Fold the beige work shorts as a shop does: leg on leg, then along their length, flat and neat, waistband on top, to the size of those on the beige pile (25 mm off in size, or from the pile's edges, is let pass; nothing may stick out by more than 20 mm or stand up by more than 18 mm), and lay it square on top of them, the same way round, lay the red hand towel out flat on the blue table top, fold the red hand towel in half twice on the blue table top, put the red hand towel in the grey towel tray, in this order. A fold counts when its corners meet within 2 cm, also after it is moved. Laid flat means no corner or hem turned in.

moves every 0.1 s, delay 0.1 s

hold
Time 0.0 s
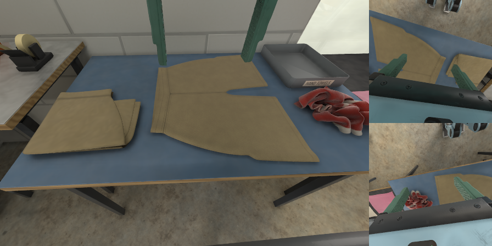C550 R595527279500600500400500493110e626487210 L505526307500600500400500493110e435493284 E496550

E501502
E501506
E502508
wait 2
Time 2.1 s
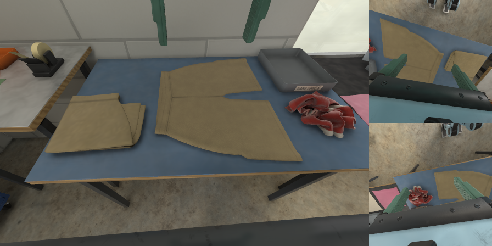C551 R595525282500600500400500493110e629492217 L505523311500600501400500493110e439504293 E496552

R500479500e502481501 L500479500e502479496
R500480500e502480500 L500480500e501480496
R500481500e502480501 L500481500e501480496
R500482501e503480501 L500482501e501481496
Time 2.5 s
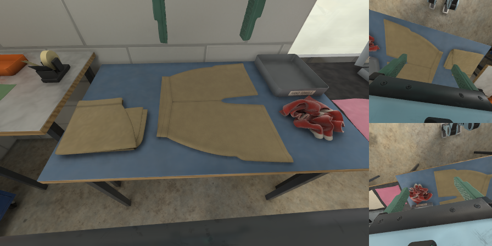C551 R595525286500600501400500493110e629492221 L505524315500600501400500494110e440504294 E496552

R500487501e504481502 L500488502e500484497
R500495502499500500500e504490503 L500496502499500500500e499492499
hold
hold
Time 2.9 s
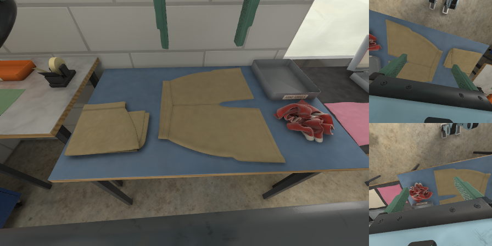C551 R595530290500600499400500493110e630494225 L505528319500600500400500494110e440507297 E496552

L500498499
hold
hold
R500500500
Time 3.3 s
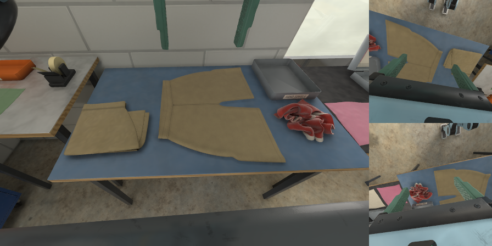C551 R595529290500600499400500493110e630494225 L505528318500600500400500494110e439507297 E496552

R502502501500500501500
R505504501 L500499500
R508506502501499501500e504507498
R510509503501497502500e506509496
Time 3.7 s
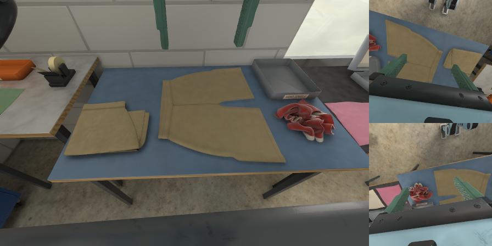C551 R596530290499600500400499493110e631495225 L505528318500600500400500494110e439507297 E496552

R512512503501497503500e507512496
R514514504501496503500e509515497
R515518505501495503500e510518498
R515521506502495503500e510520498
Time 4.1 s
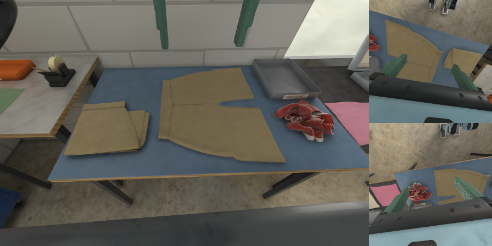C551 R601536292495600501401495487110e634501224 L505528318500600500400500494110e439507297 E496552

R515525506502494503500e510522499
R514528507501492503500
R513531508501490503500
R510534510501488503500e510528505
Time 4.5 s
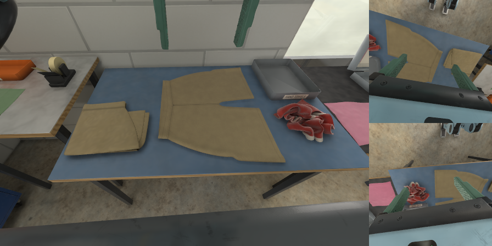C551 R608549295488599502404489475110e640513224 L505528319500600500400500494110e439507297 E496552

R506536511502487503500e509529508
R503537511502486502500e508530509
R499538512502484502500e506529513
R495539513501483501500e505528516
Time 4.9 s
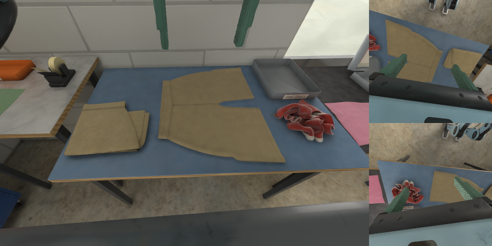C551 R610562299484599502410487458110e643522226 L505528318500600500400500494110e439507297 E496552

R492539514501482501500e503526520
R488538515502480500500e502525521
R485536515502480499500e501522521
R483533514502479499500e499520523
